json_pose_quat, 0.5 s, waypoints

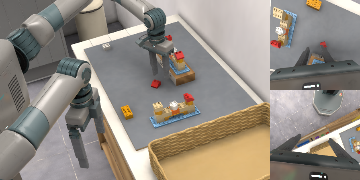R 494 -168 1039, 0 0 -100, 0 100 0, 128. L 531 454 837, 0 0 -100, -89 45 0, 50. Base. Camera 967 -985 1931, -29 74 -61, 95 27 -13
{"right": {"position": [0.494, -0.168, 1.039], "rotation": [0.001, 0.000, -1.000, 0.000], "gripper": 0.128}, "left": {"position": [0.531, 0.454, 0.837], "rotation": [0.000, 0.525, -0.851, 0.002], "gripper": 0.050}, "base": [0.000, 0.000, 0.000]}

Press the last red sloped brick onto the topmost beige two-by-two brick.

{"left": {"position": [0.493, 0.486, 0.794], "rotation": [0.000, 0.587, -0.810, -0.003]}}
